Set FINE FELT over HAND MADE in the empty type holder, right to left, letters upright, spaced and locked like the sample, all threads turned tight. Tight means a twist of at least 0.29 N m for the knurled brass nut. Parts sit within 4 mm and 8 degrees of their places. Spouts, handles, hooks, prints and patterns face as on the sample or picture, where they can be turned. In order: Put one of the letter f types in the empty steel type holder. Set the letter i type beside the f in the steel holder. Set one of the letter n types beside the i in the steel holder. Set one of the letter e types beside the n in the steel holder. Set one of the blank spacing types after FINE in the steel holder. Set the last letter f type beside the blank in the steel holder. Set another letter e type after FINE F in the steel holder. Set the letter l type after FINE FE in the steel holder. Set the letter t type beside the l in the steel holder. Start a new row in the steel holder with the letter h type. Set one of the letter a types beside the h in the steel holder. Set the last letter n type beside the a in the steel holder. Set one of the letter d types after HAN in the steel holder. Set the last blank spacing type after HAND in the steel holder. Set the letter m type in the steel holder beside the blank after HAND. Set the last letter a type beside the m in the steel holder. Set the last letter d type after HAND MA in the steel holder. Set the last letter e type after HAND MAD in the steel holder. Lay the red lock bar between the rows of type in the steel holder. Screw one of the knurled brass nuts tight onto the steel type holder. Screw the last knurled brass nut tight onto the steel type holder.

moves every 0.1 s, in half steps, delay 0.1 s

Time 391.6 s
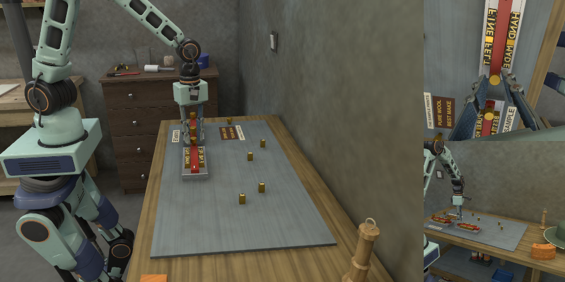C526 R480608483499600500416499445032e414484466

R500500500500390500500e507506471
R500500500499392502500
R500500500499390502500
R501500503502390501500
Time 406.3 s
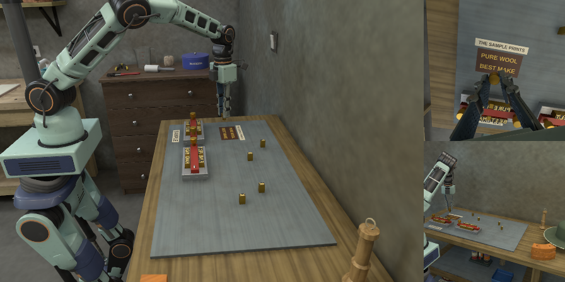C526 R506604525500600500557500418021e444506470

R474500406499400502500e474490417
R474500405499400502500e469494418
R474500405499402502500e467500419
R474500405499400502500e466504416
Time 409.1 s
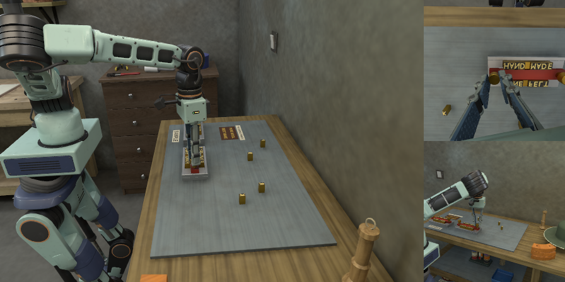C526 R483608446500600500466500594021e409520403

R500504500500540500500
R500504500500572500500
R500504500500602500500e497464525
R500504500500616500500
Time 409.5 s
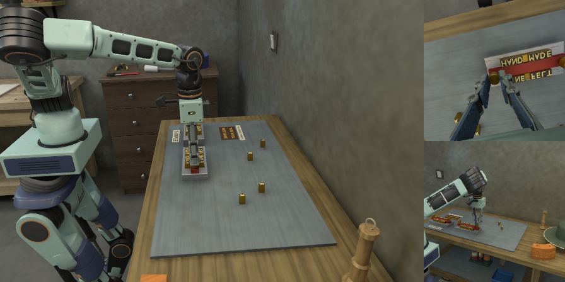C526 R483608446500600500497500600021e409516406

R500504500500618500500
R500504500500616500500e498460538
R500504500500616500500
R500504500500618500500
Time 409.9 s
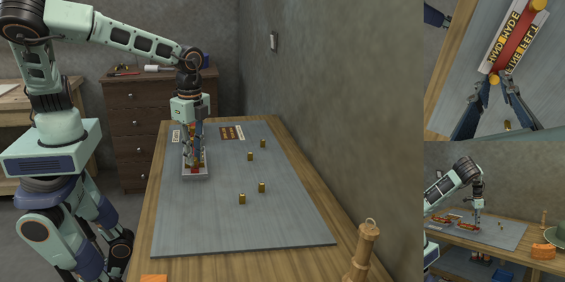C526 R483608446500600500582500558021e408504415

R500504500500620500500e502462546
R500504500500620500500
R500504500500618500500
R500504500500618500500e504470544
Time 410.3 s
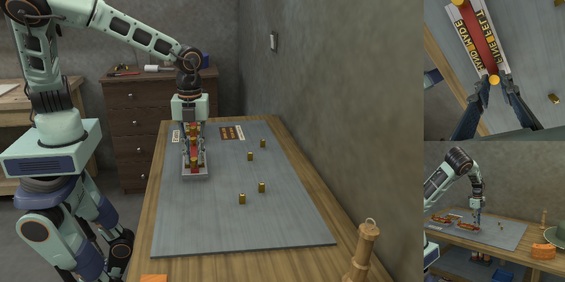C526 R482608446499600500596501472021e408496426

R500504500500616500500
R500504500500616500500
R500504500500616500500
R502504501499618502500e507484539
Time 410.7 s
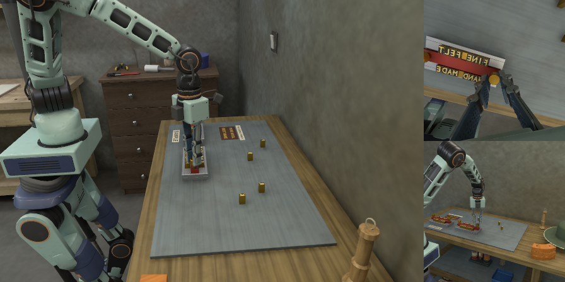C526 R482608446500600501540501408021e409490436

R502504501499620502500
R500504500500618500500
R500504500500616500500
R502504501500618500500e506492528
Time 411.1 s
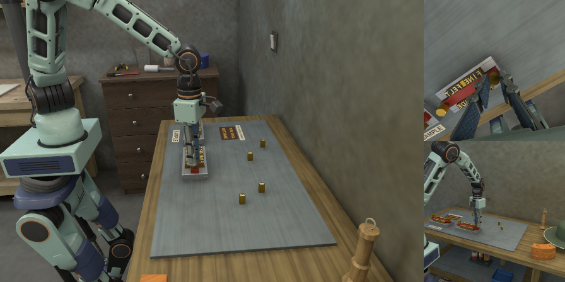C526 R482608446499600501454500411021e411488444

R502504501500618500500
R502504501500618500500
R500504500500618500500
R500504500500618500500e506496524
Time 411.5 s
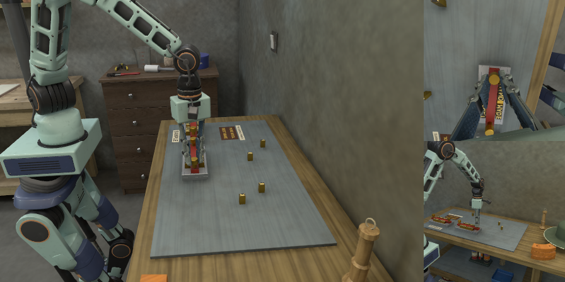C526 R482608446499600501405499470021e412486449

R500504500500616500500
R500504500500618500500
R500504500500620500500
R500504500500618500500
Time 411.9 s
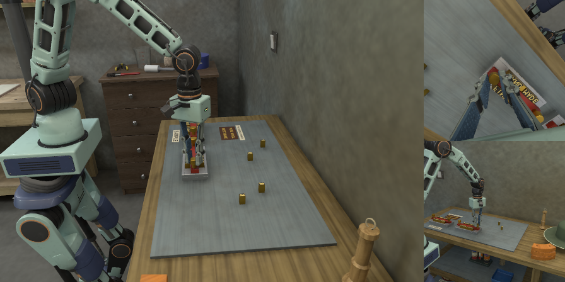C526 R482608446500600501416499554021e413485454

R500504500500610500500e507500515
R500504500500586500500
R500504500500558500500
R500504500500530500500
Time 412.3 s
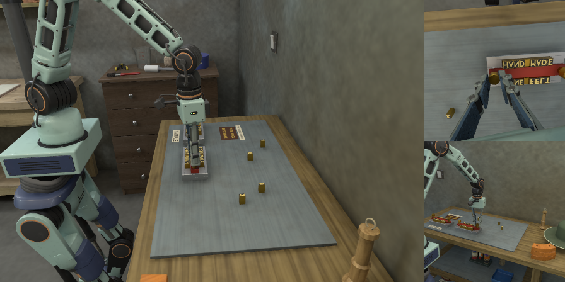C526 R482608446500600500484500599021e414485459

hold
hold
R500504500500500500510
hold
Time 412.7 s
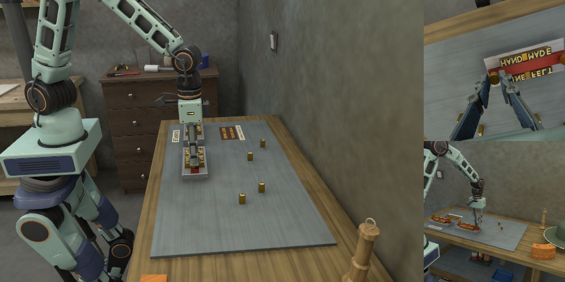C526 R482608446500600500493500600022e414485459

hold
hold
R500498500500496500500
R500498500499482502500
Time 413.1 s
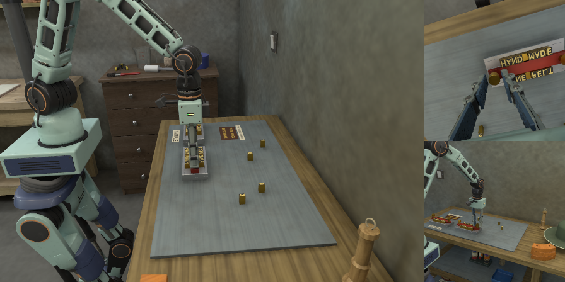C526 R482609446500600500492500600032e414485459

R500496500499462502500
R500498500500432500500
R501500498502404501500
R500500500502394501500e495504474
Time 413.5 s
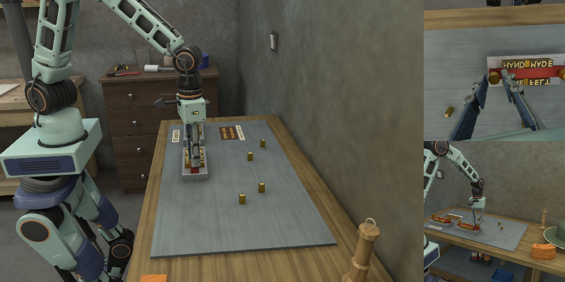C526 R482608446499600500463500593032e414485458

R500500500500392500500
R498500499500392500500
R499500502500390500500
R500500500500390500500e494504470
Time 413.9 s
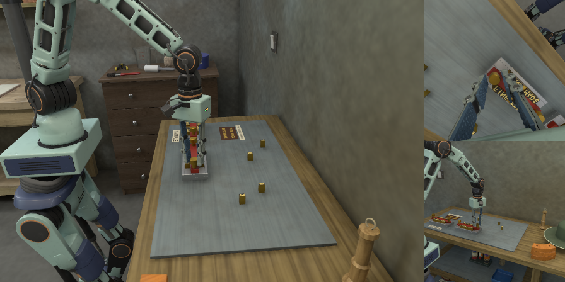C526 R482608446499600500404499526032e412486453

R500500500502390501500
R501502498502392501500
R500502500500392500500
R499500502500390500500
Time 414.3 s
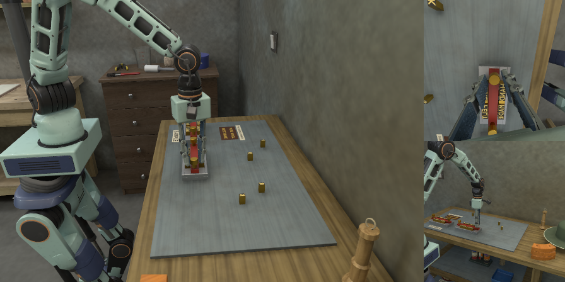C526 R483608446499600500411499454032e412487447

R500500500500390500500e494510466
R501500498500390500500
R500500500502392501500
R499500502502390501500
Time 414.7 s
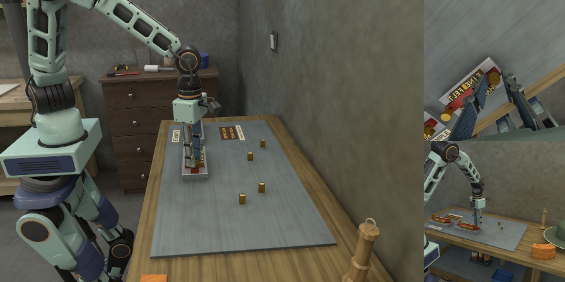C526 R482608446499600500484500401032e410489439

R500500500500390500500e494518459
R501500498500392500500
R500500500500390500500
R500502500500390500500e496524456
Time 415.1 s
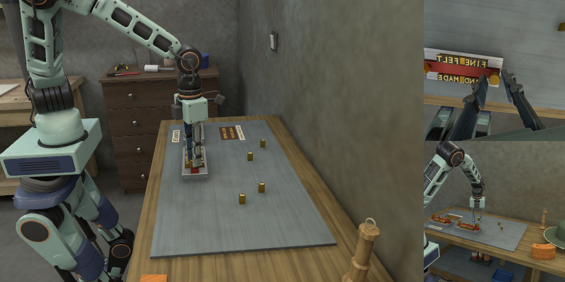C526 R482608446499600500554501416032e409492433

R500502500500390500500
R500500500502392501500
R500500500500390500500e498534454
R500500500500392500500
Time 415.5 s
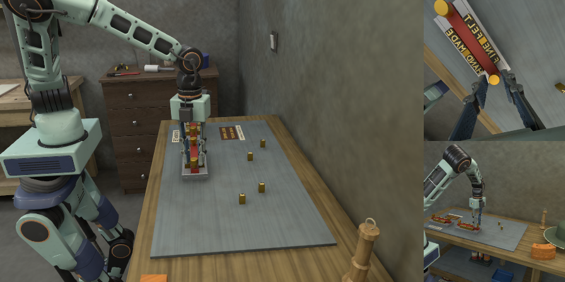C526 R483608446499600500599501485032e408498423

R500500500500392500500
R500502500500390500500
R499502502500390500500e501544458
R500500500500390500500
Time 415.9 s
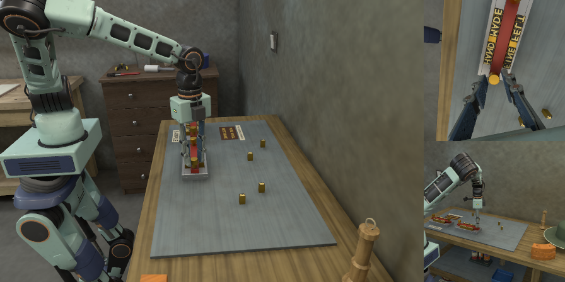C526 R483608446499600500571500571032e408508412

R500500500500392500500
R500500500500390500500
R500502500500396500500e506544468
R500502500500418500500
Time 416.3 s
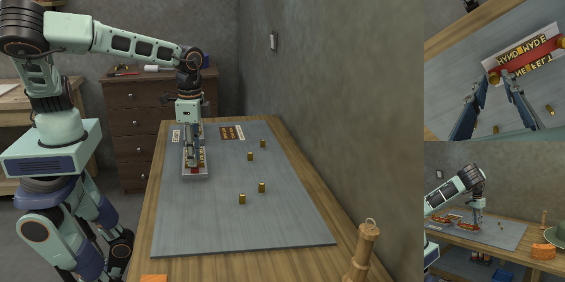C526 R483608446500600500495500600032e409517404

R500500500500448500500
R500500500500474500500
hold
R500500500
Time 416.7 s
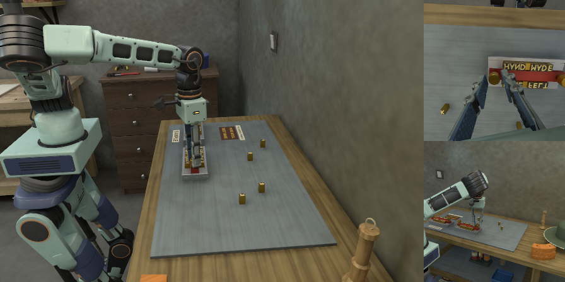C526 R483608446500600500462500592032e409520403

hold
R500500500500500500489
R500500500
hold
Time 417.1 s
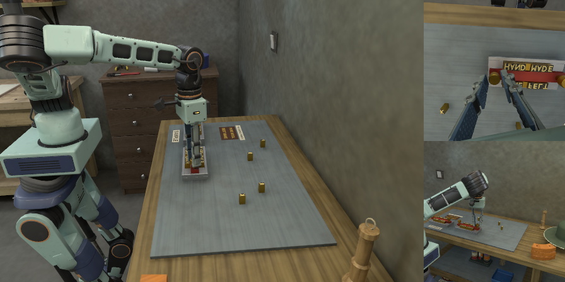C526 R483608446500600500462500592025e409520403

hold
R500500500500504500500
R500500500500518500500
R500500500499538502500
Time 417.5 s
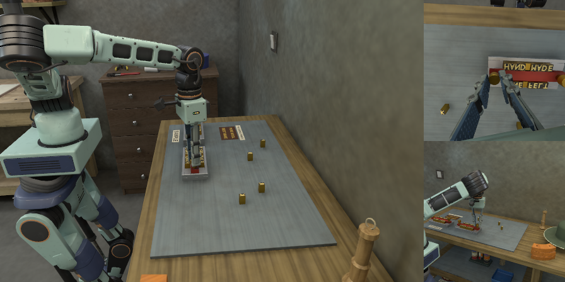C526 R483608446500600500465500594022e409520403

R500500500499570502500e500478517
R500500500500596500500
R500500500500606500500
R500500500500608500500e496458533
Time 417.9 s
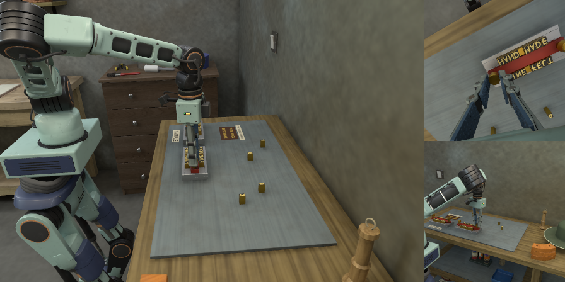C526 R483608446499600500522500598022e409515406

R500500500498610499500
R500500500498610499500e500460539
R500500500500610500500
R500500500500610500500
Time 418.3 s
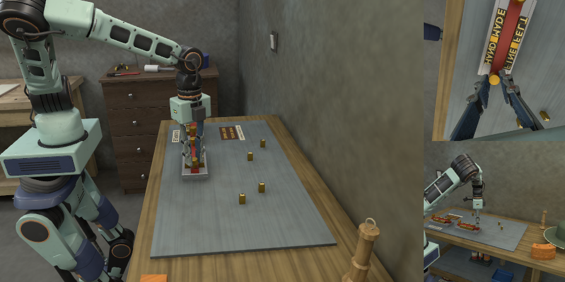C526 R483608446500600501592500540022e408504416

R502500501499610502500
R502500501499608502500e505468543
R502500501498610499500
R502500501498610499500e503472542
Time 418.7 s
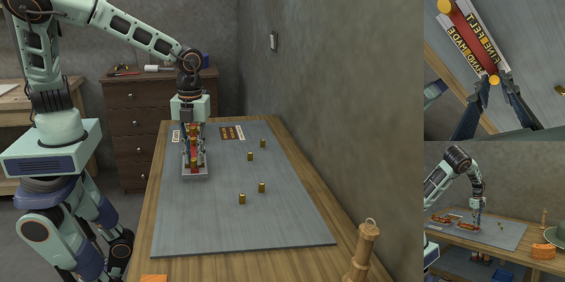C526 R483608446499600501595501469022e408498424

R502500501499610502500
R502500501500610500500
R502500501498610499500
R502500501498608499500e505484538
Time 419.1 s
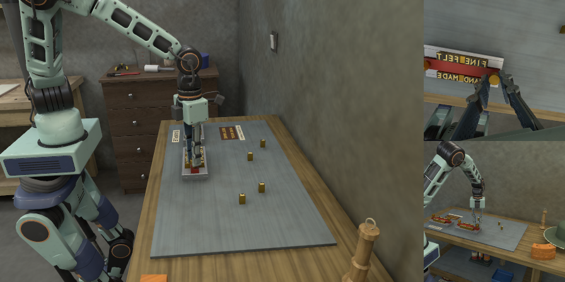C526 R482608446499600500529501404022e410491436

R502500501500608500500
R502500501500608500500
R502500501500610500500
R502500501500610500500e504490529
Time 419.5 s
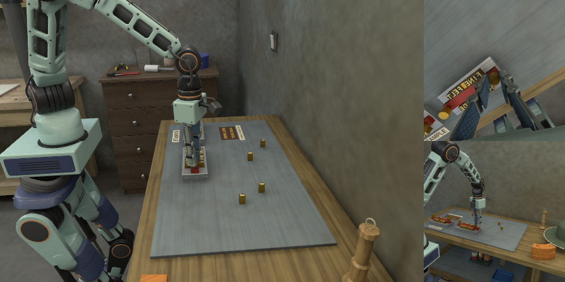C526 R482608446499600501449500414022e411488443

R502500501498610499500
R502500501498610499500
R502500501500610500500
R502500501500610500500e505496521
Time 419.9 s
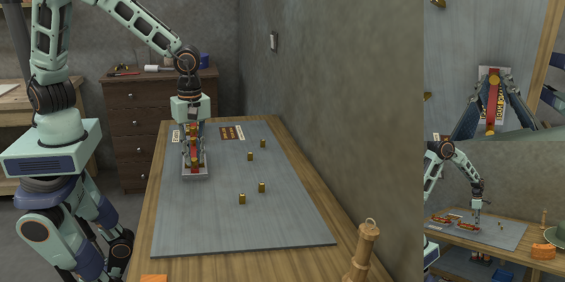C526 R482608446499600500405499470022e412486449

R502500501500608500500
R500498500500610500500
R502500501499608502500
R502500501499610502500
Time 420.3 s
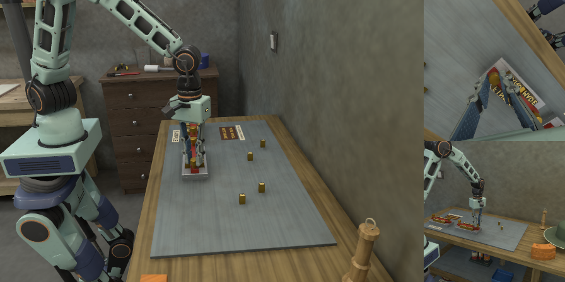C526 R482609446499600501419499559022e413485455

R500500500498610499500e502498516
R500500500498604499500
R500498500500582500500
R500498500500552500500
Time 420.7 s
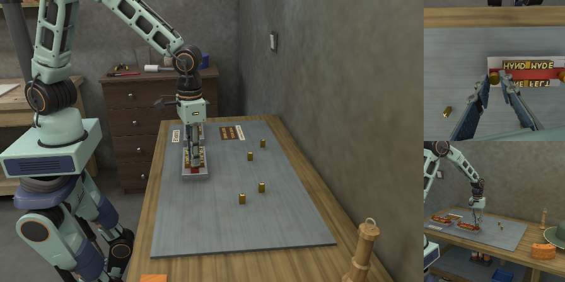C526 R482609446499600500475500597022e414485458

R500498500500526500500
hold
hold
hold
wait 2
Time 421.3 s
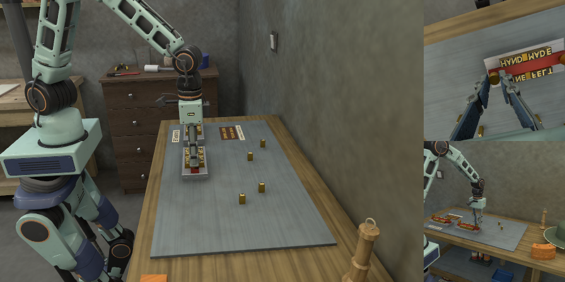C526 R482609446499600500493500600022e414485459

hold
hold
R500496500500500500509
hold
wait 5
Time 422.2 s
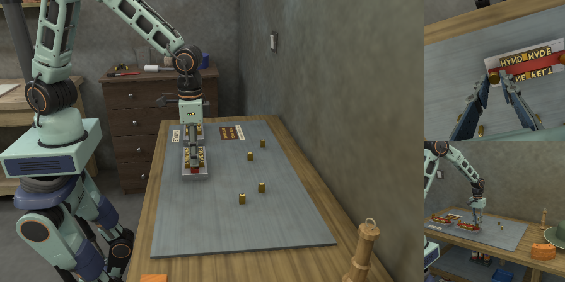C526 R483608446499600500493500600028e414485459

R500502500
R500502500500490500500
R500504500500472500500
R498504499500446500500
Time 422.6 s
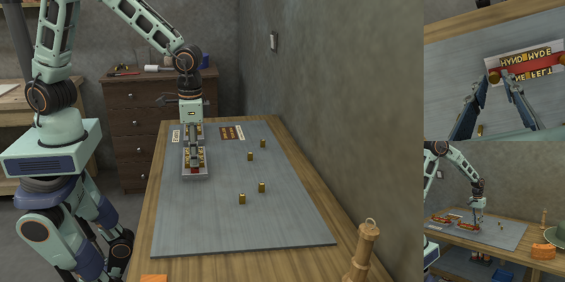C526 R483608446499600500490500599032e414485459

R498502499500418500500
R500500500500398500500
R500500500500392500500e495504474
R500500500500390500500
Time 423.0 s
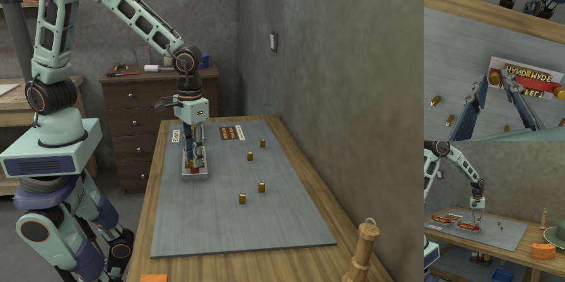C526 R482609446499600500429499571032e413485455

R500498500500390500500
R500500500500390500500
R500500500502390501500e496506471
R498500499502392501500
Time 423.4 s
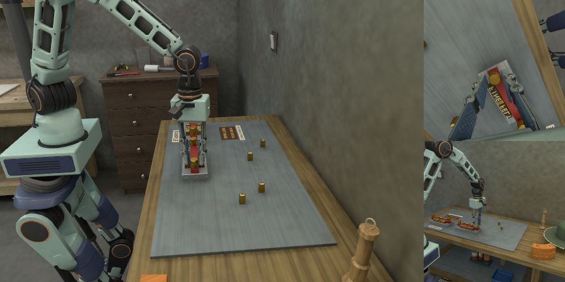C526 R483608446499600500400499505032e412486452

R501500498500390500500
R500500500500388500500e496508471
R500500500500392500500
R500500500500392500500
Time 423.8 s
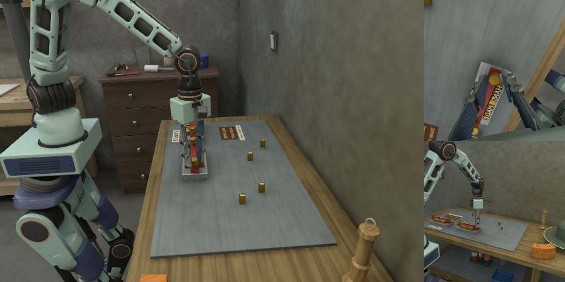C526 R483608446499600500438500422032e411488444

R499500502500392500500e495514464
R500500500500392500500
R501502498502392501500
R500502500502390501500
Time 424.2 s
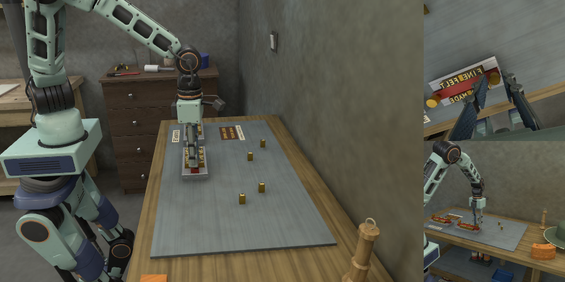C526 R482608446499600500505500400032e410490438

R500500500500388500500e496520456
R498500499500390500500
R500500500500392500500
R502500501500390500500e496530456
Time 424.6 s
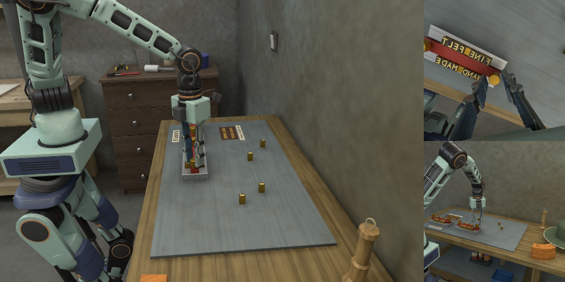C526 R482608446499600500584501446032e409495427

R500500500500390500500
R501500498500390500500
R500500500500392500500e500536455
R499502502500392500500
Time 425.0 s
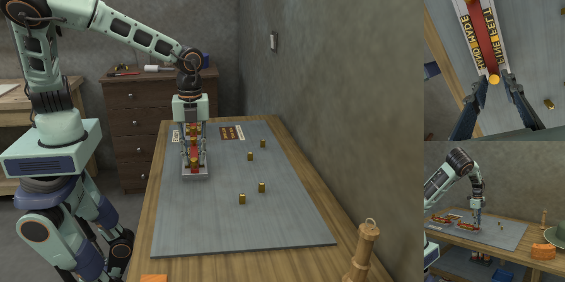C526 R483608446499600500596501526032e408503417

R500502500502390501500
R500500500500390500500
R500500500500390500500e502544462
R499500502500392500500
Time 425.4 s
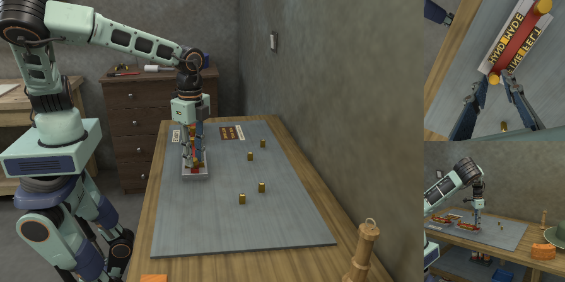C526 R483608446500600500545500589032e408512408

R500502500500392500500
R500502500500408500500
R500500500500434500500e503530482
R500500500500462500500
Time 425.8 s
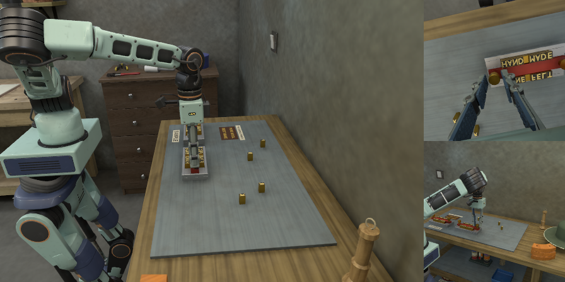C526 R483608446500600500473500596032e409520403

R500500500500484500500
hold
hold
hold
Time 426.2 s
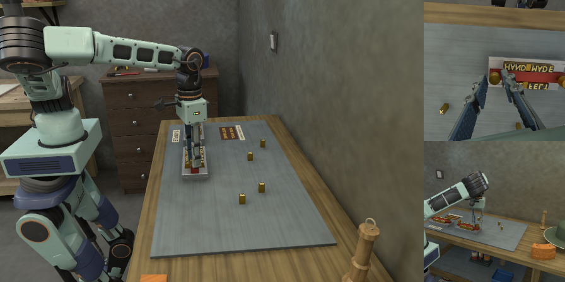C526 R483608446500600500462500592032e409521402

hold
hold
R500502500
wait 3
R500500500500500500489
hold
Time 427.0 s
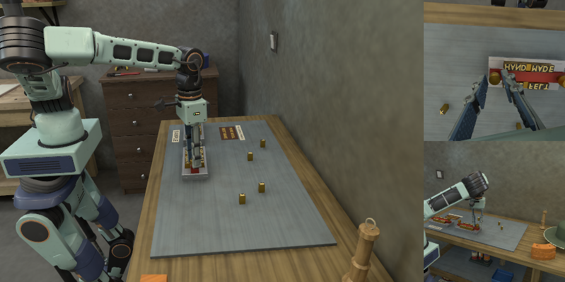C526 R483608446500600500462500593032e409521403

hold
hold
R500500500500510500500
R500500500500528500500
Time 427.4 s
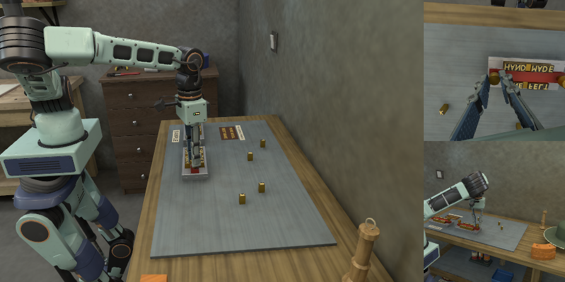C526 R483608446500600500462500592022e409521403

R500500500500554500500
R500500500500584500500
R500500500500604500500e498462527
R500500500500610500500
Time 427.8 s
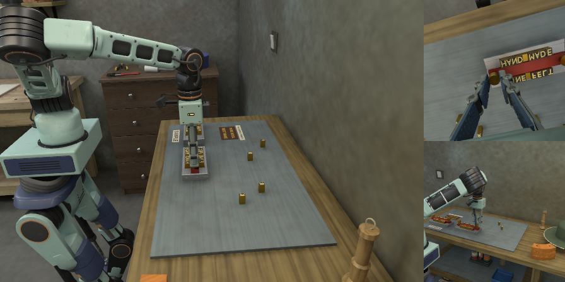C526 R483609446500600500512500599022e408514407

R500500500500610500500
R500500500499610502500e499460536
R500500500499612502500
R500500500500612500500
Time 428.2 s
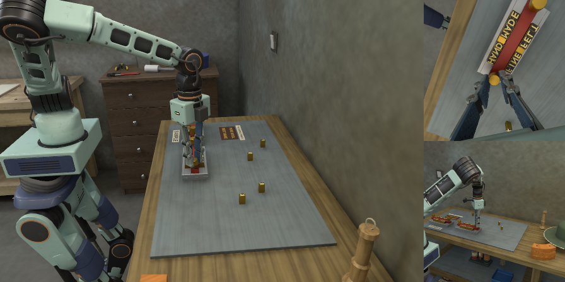C526 R483609446499600500576500566022e408507413

R500500500498610499500e500464540
R500500500497610501500
R500500500499610502500
R500500500500610500500
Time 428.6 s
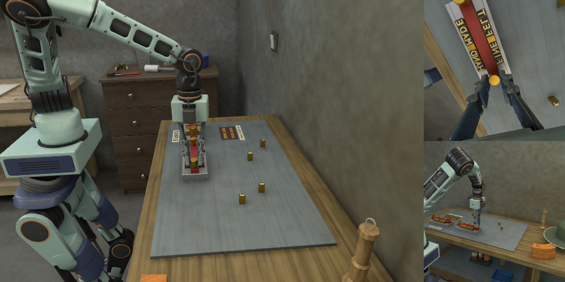C526 R483609446499600500597501476022e409497425

R500500500500612500500e503474542
R500500500499610502500
R500500500497612501500
R500500500497612501500e506482541
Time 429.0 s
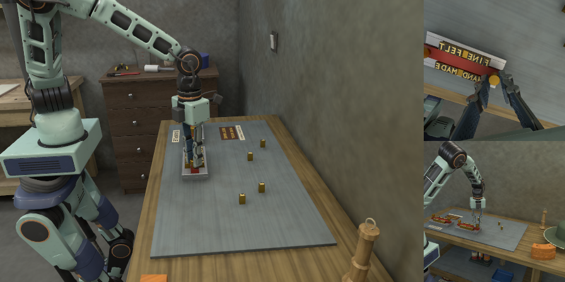C526 R482609446499600501556501417022e409493432

R500500500500610500500
R500500500500610500500
R500500500500612500500
R500500500500612500500e505490532
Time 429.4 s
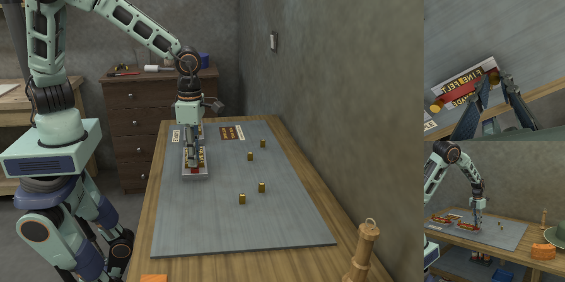C526 R482609446499600501465500406023e411488443

R500500500497612501500
R500500500497612501497
R500500500500612500500e503494525
R500500500501610498500
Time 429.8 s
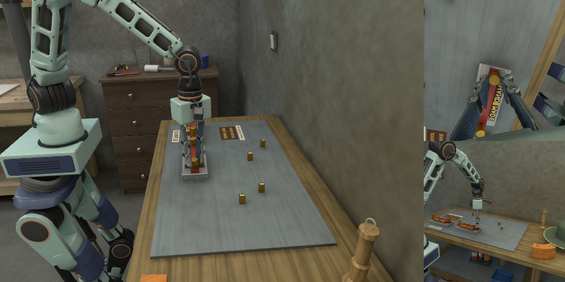C526 R482609446499600500406499465023e412487449

R500500500500612500500
R500500500500612500500
R500500500500612500500e504496519
R500500500500610500500
